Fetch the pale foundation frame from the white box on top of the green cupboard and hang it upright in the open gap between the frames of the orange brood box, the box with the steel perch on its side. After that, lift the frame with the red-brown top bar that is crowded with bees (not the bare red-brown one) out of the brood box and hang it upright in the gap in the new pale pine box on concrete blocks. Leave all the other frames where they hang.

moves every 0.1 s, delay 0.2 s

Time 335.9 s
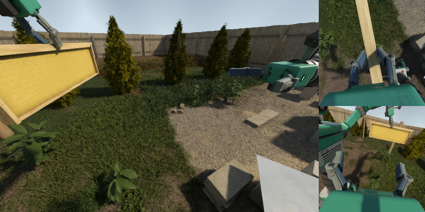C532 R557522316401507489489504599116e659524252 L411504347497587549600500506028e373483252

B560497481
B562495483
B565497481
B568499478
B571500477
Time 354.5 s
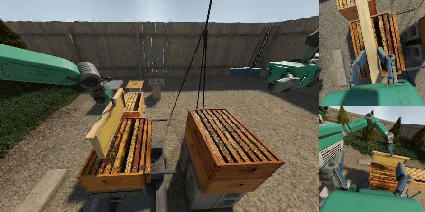C531 R557522316401507489489503599116e658524251 L434582374497587549600500506028e387504284

L514547515
L513544515
L509535511
L506523508
L502509503
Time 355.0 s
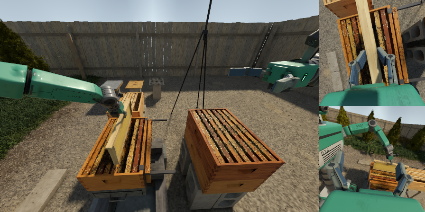C531 R557522316401507489489504599116e657524251 L441607382497587548600500506028e397518296

L500501500
hold
hold
L500501496
L502504494
L502507492500501500500
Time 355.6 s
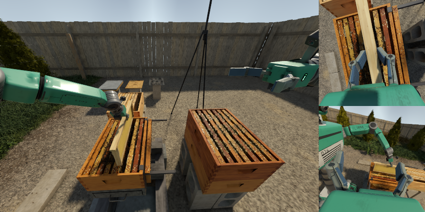C531 R557522316401507489489503599116e657524251 L442610383497587549600500506028e398520297

L502508493
L501512495
L501516497
L500520498
L499523498
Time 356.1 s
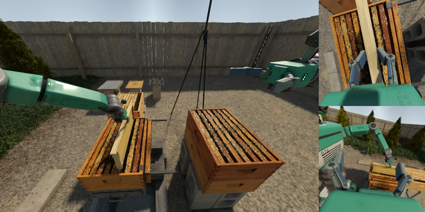C531 R557522316401507489489503599116e657524251 L443615381498587549600500505028e399523298

L499527498
L499528499
L499529499
L499528499
L499526498
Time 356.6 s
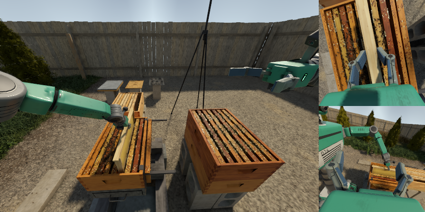C531 R557522316401507489489503599116e657524251 L443630381498587549600500505028e402532301

L499521498
L499512498
hold
L500497499
hold
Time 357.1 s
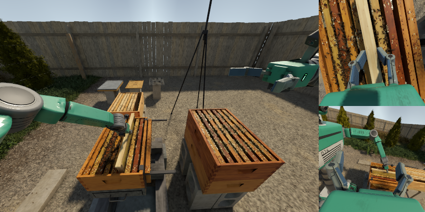C531 R557522316401507489489504599116e657524251 L443641380498587549600500505028e404539302

hold
L499498499
hold
L499498499
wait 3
L499501498
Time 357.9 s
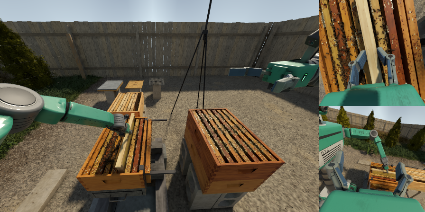C531 R557522316401507489489503599116e657524251 L443641381498587549600500505028e404539302

L500504498
L500509498
L500512498
L499514498
L499513499
L501512499
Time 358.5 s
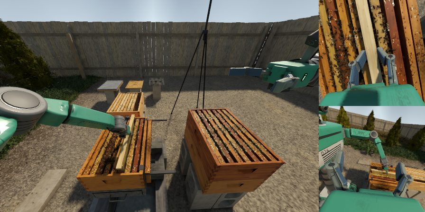C531 R557522316401507489489503599116e657524251 L443646380498587549600500505028e405543303

L504508499
L508504499
L511500499
L514499499
L513498499
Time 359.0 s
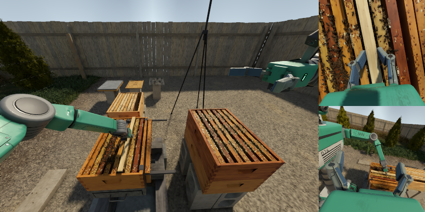C531 R557522316401507489489503599116e657524251 L445651381497587549600501505028e408547304

L509498498
L504498498
L499499498
L495500498
L492501498
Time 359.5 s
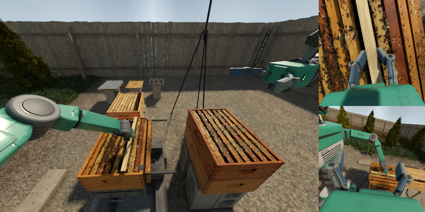C531 R557522316401507489489503599116e658524251 L448651381497587549600501505028e410547304

L490502498
L493505498
L497508498
L499509498
L500508499
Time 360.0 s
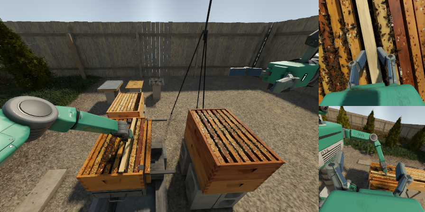C531 R557522316401507489489503599116e657524251 L445654381498587549600500505028e408549304

L499504499
L500501498
L499498498
hold
hold
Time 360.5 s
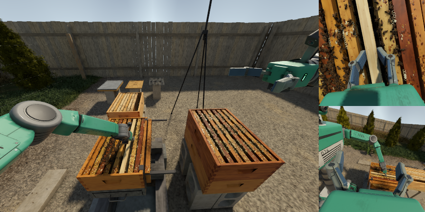C531 R557522316401507489489503599116e657524251 L445657381498587549600500505028e409552304

L500498499500500500510
L501497499500500500505
L501496499
L500494499
L501487498
L499480498
L497475499
L493475499500500499496
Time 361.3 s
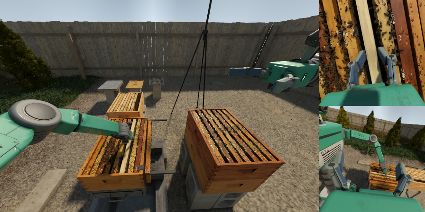C531 R557522316401507489489503599116e657524251 L445654381497587549600500505033e408548304

L486482500500500493500
L479492501500500486494
L472500502501500482500
L469504501501499480495
L467504501502499480500
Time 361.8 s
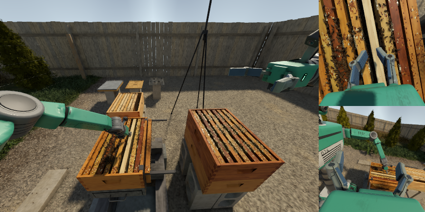C531 R557522316401507489489503599116e657524251 L439646381508587549599488505023e395545300

L468504502502500480496
L471503502502500482500
L474504501502500485500
L483505500502500490500
L492508499
